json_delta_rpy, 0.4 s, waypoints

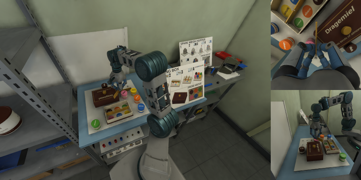R 586 -44 111, 1 0 -100, 100 -10 1, 4, tips 0 -11 158, 13 0 158, 0 13 157, -11 0 157. Base. Camera 28 125 673, 62 -33 -71, -47 -88 1

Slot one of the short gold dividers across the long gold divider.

{"arm": {"position": {"x": -50.9, "y": 52.4, "z": 0.1}, "rotation": {"roll": 0.4, "pitch": 0.4, "yaw": 25.8}, "grip": 0.00, "thumb": {"thumb_x": 0.0, "thumb_y": 12.8, "thumb_z": -7.1}, "index": {"index_x": -18.9, "index_y": 0.0, "index_z": -10.7}, "middle": {"middle_x": 0.0, "middle_y": -18.7, "middle_z": -10.4}, "ring": {"ring_x": 17.1, "ring_y": 0.0, "ring_z": -10.3}}, "base": {"forward": -0.2, "left": 0.0, "turn_left": 0.0}}
